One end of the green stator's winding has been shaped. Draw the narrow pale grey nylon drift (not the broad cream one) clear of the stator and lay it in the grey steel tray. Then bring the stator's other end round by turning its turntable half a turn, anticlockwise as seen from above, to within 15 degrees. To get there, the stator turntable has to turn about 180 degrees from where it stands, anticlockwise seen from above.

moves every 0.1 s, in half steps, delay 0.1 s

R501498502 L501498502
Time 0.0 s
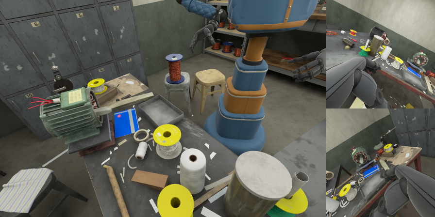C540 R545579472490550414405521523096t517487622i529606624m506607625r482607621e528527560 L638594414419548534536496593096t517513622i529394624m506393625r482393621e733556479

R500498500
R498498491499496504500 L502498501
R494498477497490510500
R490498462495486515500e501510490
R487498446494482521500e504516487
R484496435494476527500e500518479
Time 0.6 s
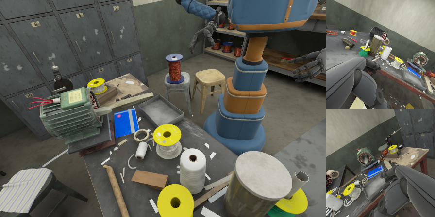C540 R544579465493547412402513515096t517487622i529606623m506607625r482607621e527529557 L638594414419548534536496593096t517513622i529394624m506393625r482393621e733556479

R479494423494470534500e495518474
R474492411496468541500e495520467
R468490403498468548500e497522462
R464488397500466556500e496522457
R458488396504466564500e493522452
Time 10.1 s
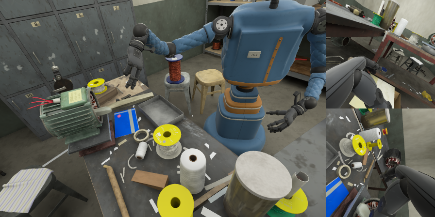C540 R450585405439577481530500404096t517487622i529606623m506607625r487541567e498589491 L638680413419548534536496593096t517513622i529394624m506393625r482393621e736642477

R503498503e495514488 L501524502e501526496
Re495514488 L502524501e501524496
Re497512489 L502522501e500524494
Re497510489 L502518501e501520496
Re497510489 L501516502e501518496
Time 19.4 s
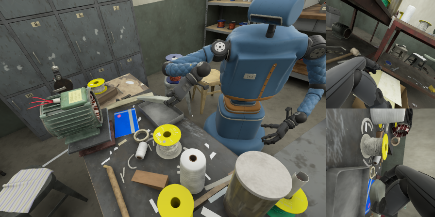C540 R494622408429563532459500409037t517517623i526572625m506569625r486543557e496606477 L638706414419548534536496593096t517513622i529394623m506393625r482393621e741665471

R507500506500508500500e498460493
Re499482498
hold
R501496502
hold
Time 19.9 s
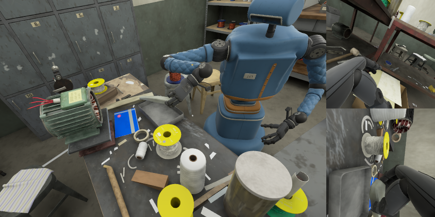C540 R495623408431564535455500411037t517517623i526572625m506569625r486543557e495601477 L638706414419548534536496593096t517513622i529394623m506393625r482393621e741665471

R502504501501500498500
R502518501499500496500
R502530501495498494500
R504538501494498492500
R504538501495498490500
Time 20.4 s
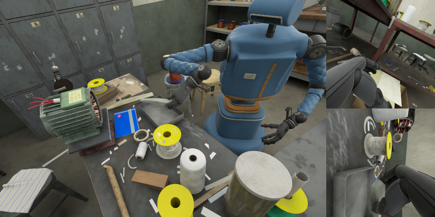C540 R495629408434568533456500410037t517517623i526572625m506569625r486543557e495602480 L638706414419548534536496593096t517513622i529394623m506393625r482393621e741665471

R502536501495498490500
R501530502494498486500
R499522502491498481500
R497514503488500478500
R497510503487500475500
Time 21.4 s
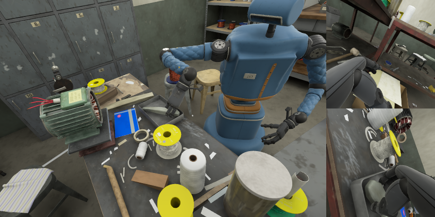C540 R495642408465593515457499410037t517516624i526571624m506569624r486543557e494596498 L638706414419548534536496593096t517513622i529394623m506393625r482393621e741665471

R499514502495500490500
R499510502
R501506502
R501504502
hold
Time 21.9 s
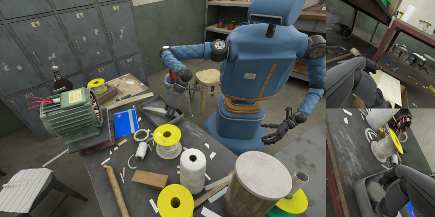C540 R495646408470595513457499410037t517516624i526571624m506569624r486543557e494595499 L638706414419548534536496593096t517513622i529394623m506393625r482393621e741665471

hold
Rt504532492i499485496m500485495
Rt501512499i500495499m500494499
Rt500499500i500501500m500500501
Rt500499500m500501500
Rt500499499i500502500m500501499
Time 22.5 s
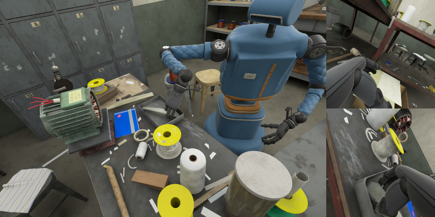C540 R495646408471595513457499410040t517515624i526572625m506570625r486543557e494595499 L638706414419548534536496593096t517513622i529394623m506393625r482393621e741665471

Rt501498500i500502500m500501499
Rt501495500i501506500m500505500r500499502
Rt501494500i501508500m500509500r500499505
Rt500495500i501505500m500509500r500499505
R504498501500500500500m500505500r500499506
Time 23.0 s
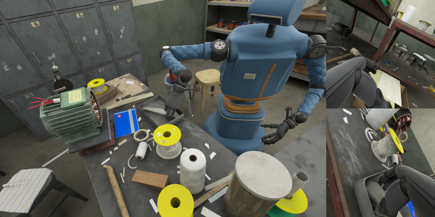C540 R495646408471595513457499410050t517512624i526579625m506578625r487541560e494595500 L638706414419548534536496593096t517513622i529394623m506393625r482393621e741665471

R504494501t500499500m500501500r500499505
R501474502m500499500r500499504
R497450503t500501500r500500503
R490442497496504501500t500502500
R481446488493508502500r500500501
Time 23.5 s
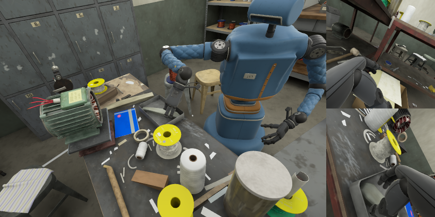C540 R494639408471595512456499410053t517511624i527580625m506580625r487540566e494594500 L638706414419548534536496593096t517513622i529394623m506393625r482393621e741665471

R466458473491512503500t500502500
R451468461484516504500
R438478450480522504500
R432486442477524506500
R429490437477526506500
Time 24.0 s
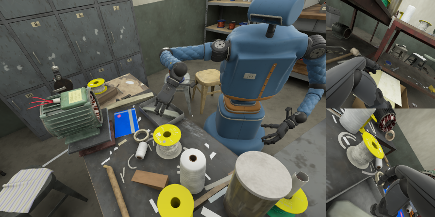C540 R481631397470595504443486419050t517513624i527580625m506580625r487540567e494598491 L638706414419548534536496593096t517513622i529394623m506393625r482393621e741665471

R427490437475526507500
R427490437475526507500e505518441
R427490437475526507500e508518438
R429488437475526507500e512522431
R429492437477526508500e518522426
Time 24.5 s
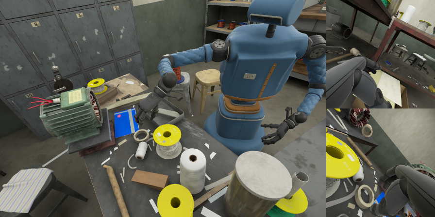C540 R460629379465593491426467441050t517513624i527580625m506580625r487540567e496603475 L638706414419548534536496593096t517513622i529394623m506393625r482393621e741665471

R432490440477526508500e522516425
R441490447479522506500
R456492460484518506500
R469494472488512507500
R486494485493506504500
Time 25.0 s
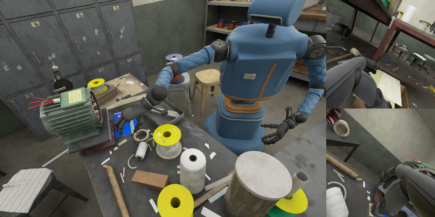C540 R444628365459590483418455464050t517513624i527580625m506580625r487540567e501606458 L638706414419548534536496593096t517513622i529394624m506393625r482393621e741665471

R497494497
hold
hold
Ri500501500
Rt516506501i501511500m500504501r500500501
Rt542529494i503532494m500520502r500501518
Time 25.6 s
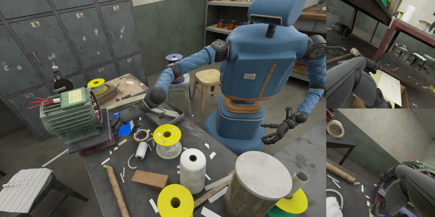C540 R442628363457589482418454466051t520514624i527582625m506581625r487540567e502606457 L638706414419548534536496593096t517513622i529394623m506393625r482393621e742665471

Rt554551478i505546485m500543497r499524545
Rt538568461i505549474m500560482r494573547
Rt505565455i504533478m500547480r491600514
Rt486544469m500526484r492581487
Rt484522486i501504496m500510491r497531486
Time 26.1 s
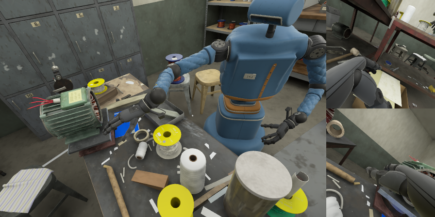C540 R442628363457589482418454466036t573589582i533639600m506643610r481621615e501606457 L638706414419548534536496593096t517513622i529394623m506393625r482393621e741665471

Rt492504500i500496504m500498502r500504496
Rt494494510i499491509m500456519r502477513
Rt490486516i498479517m500406503r507427509
Rt481481516i497475517m500401458r508404472
Rt480484510i498482512m500437440r506427447
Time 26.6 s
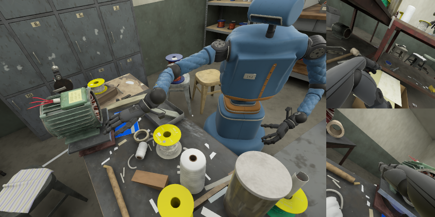C540 R442628363457589482418454466000t555592587i531627611m506579622r484590619e501606457 L638706414419548534536496593096t517513622i529394623m506393625r482393621e741665471

Rt486489505i499489505r502469449
Rt492494502i499494502
Rt497497500m500500496r500500493
R499500502t498498500r500501495
R486520498499498502500
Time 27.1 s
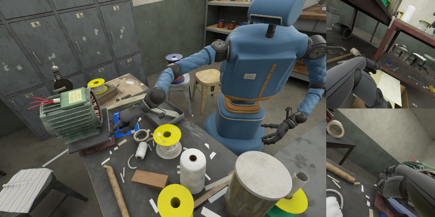C540 R442628363457589482418454466000t536578594i530610620m506540565r487537563e502606457 L638706414419548534536496593096t517513622i529394623m506393625r482393621e741665471

R473542494
R466550496500496500500
R468546503
R476534516498496501500
R489520524
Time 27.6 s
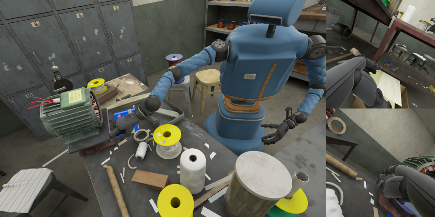C540 R434640363457589481419454464000t536577594i530610620m506540565r487538560e503610456 L638706414419548534536496593096t517513622i529394623m506393625r482393621e741665471

R497508530500498500500
R507500531500496500500
R514496536500494500500
R517496547500492500500i500499501
R518494560500492500500
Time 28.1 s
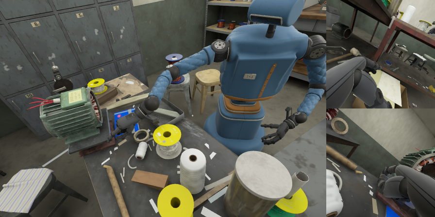C540 R435642370458588479422453459000t536577594i530612619m506540565r487538560e498610469 L638707413419548534536496593096t517513622i529394623m506393625r482393621e742665471

R517494568500492500500
R514496573500492500500i500497501
R509498574499492498500i500497501
R503498574499494498500
R499498575501496498500
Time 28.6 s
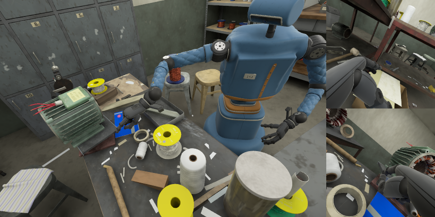C540 R440642389461588473427452451000t536577594i530610621m506540565r487538560e494602491 L638706414419548534536496593096t517513622i529394623m506393625r482393621e742665471

R492498575
R486498575
R478498573
R473500571e507474540
R467500568e508480536
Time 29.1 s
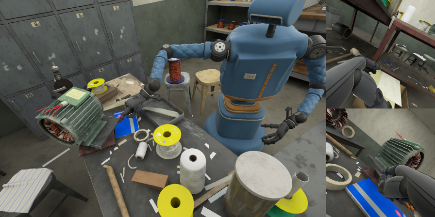C540 R438642405461588473428453449000t536577594i529608621m506540565r487538560e496591506 L638706414419548534536496593096t517513622i529394623m506393625r482393621e741665471

R462498564i500501500
R455498562i500502499
R450498556i500503499
R445500551
R445498544500502500500i501505498
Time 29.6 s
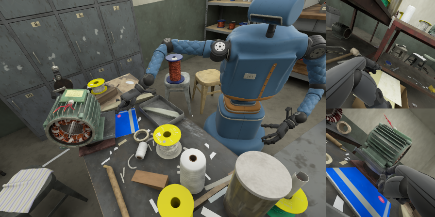C540 R427642421462588473427453450000t536577594i529606622m506540565r487538560e498586512 L638706414419548534536496593096t517513622i529394623m506393625r482393621e741665470

R445494538i501506498
R449494533i501507498
R456494522i501508497
R464494514
R477494508
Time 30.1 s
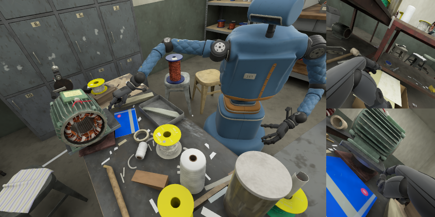C540 R414642429462589474427454450000t536577594i529607622m506540565r487538560e497586510 L638706414419548534536496593096t517513622i529394623m506393625r482393621e741665470

R486494506i501508497
hold
Ri501508497
hold
Ri501508496
R506492500
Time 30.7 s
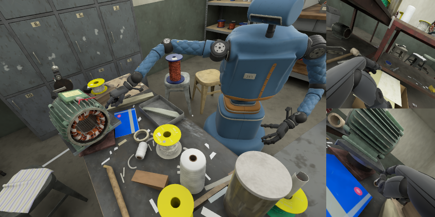C540 R411643430462589474427454450000t536577594i529609621m506540565r487538560e497587510 L638706414419548534536496593096t517513622i529394623m506393625r482393621e742665470

R523492500
R544492500
R561496491i500501500
R570496475i500495502
R575496458500498500500i499494503
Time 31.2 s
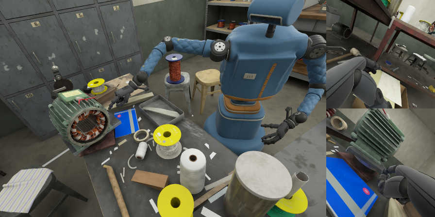C540 R423642427461588473427453450000t536577594i530615619m506540565r487538560e499585515 L638706414419548534536496593096t517513622i529394623m506393625r482393621e741665470

R579498444500496500500
R581498438
R579496436500498500500
R569496435500498500500
R554496437500496500500
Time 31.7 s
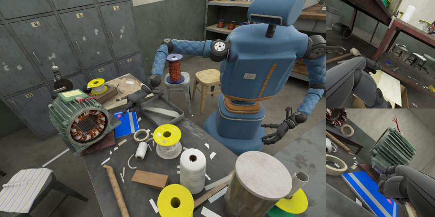C540 R444642410462588473428453449000t536577594i530610621m506540565r487538560e497589510 L638706414419548534536496593096t517513622i529394624m506393625r482393621e741665470

R530496442
R506496445
R484496456
R470496468
R467496484
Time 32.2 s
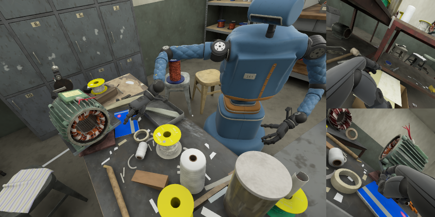C540 R444642396462588472429453448000t536577594i530610621m506540565r487538560e494597499 L638706414419548534536496593096t517513622i529394623m506393625r482393621e741665471

R470496497
R476494510
R484496520
R489496530
R488496540
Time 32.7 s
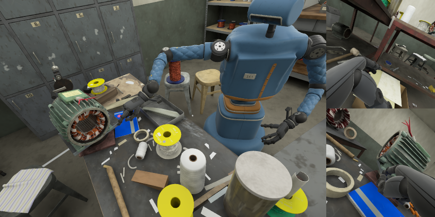C540 R438642398463588472430453447000t536577594i530611620m506540565r487538560e494596499 L638706414419548534536496593096t517513622i529394623m506393625r482393621e742665471

R482496553
R476496560i500499500
R469496562
R465498563
R460500559e507490525
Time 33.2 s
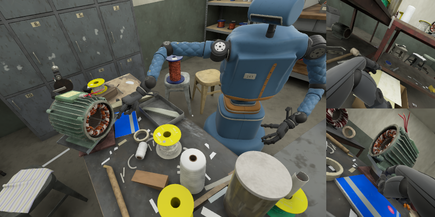C540 R433641412462588471430452446000t536577594i529608621m506540565r487538560e496589509 L638706414419548534536496593096t517513622i529394623m506393625r482393621e741665470

R456500556i500502499
R457498548
R459498540i500503499
R464498531
R472498525
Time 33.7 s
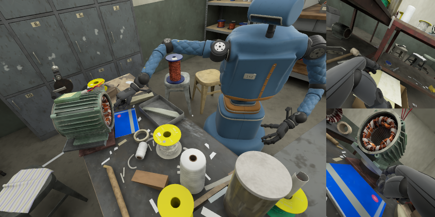C540 R422642423462588472429453447000t536577594i529609621m506540565r487538560e497587512 L638706414419548534536496593096t517513622i529394624m506393625r482393621e741665470

R480496517i500502499
R489494509
hold
Ri500501500
R501498502
hold
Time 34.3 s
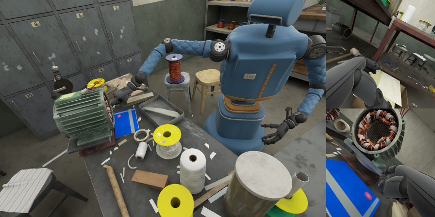C540 R418642425462588472429453447000t536577594i529609621m506540565r487538560e497587512 L638706414419548534536496593096t517513622i529394623m506393625r482393621e742665470

R505496504i500502500
R521490508
R542480514
R555468518i500499500
R560458522
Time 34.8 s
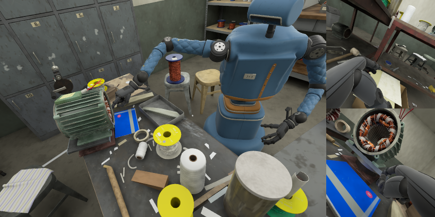C540 R424639427462588472429453448000t536577594i530611621m506540565r487538560e500583518 L638706414419548534536496593096t517513622i529394623m506393625r482393621e742665470

R563446525i500499500
R565434526
R563430525
R558432523
R545444517
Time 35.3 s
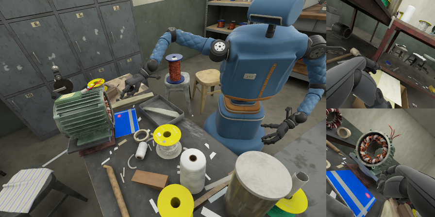C540 R441624434462588472429453448000t536577594i530610621m506540565r487538560e509571530 L638706414419548534536496593096t517513622i529394623m506393625r482393621e741665470

R531460513
R517480507
hold
hold
R502496501
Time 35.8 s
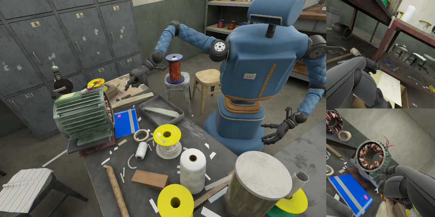C540 R446617436462588472429453448000t536577594i530610621m506540565r487538560e512567532 L638706414419548534536496593096t517513622i529394623m506393625r482393621e741665470

hold
Rt499494508i500499501m500499504r500499501
Rt497473523i500498501m500501523r501497514
Rt490436531i500497502m500527552r500510545
Rt486425522i500497502m500560554r497547560
Rt485438507r495564547
Rt489462496i500498501m500540510r495560519
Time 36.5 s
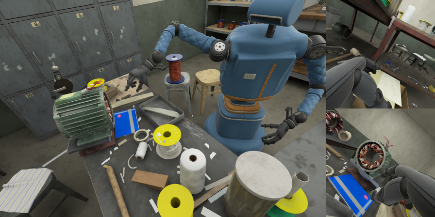C540 R446617436462588472429453448062t525513627i529608623m506575622r486558615e512567532 L638706414419548534536496593096t517513622i529394624m506393625r482393621e741665470

Rm500520500r497532500
Rr499514497
hold
hold
Rr500501500
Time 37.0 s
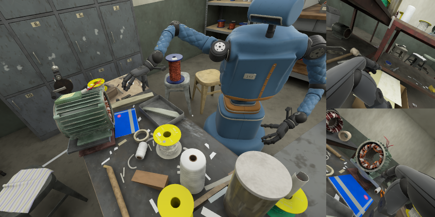C540 R446617436462588472429453448096t517488622i529606623m506606625r482606621e512567532 L638706414419548534536496593096t517513622i529394623m506393625r482393621e741665470

hold
hold
hold
hold
hold
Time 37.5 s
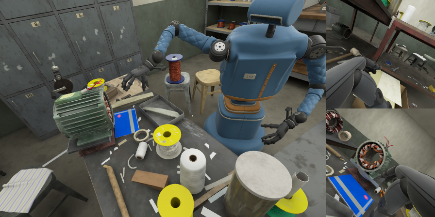C540 R446617436462588472429453448096t517487622i529606623m506607625r482607621e512567532 L638706414419548534536496593096t517513622i529394623m506393625r482393621e741665470

hold
hold
hold
hold
hold
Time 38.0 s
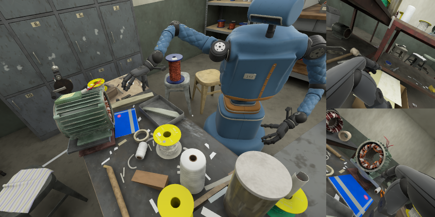C540 R446617436462588472429453448096t517487622i529606623m506607625r482607621e512567532 L638706414419548534536496593096t517513622i529394623m506393625r482393621e741665470

done
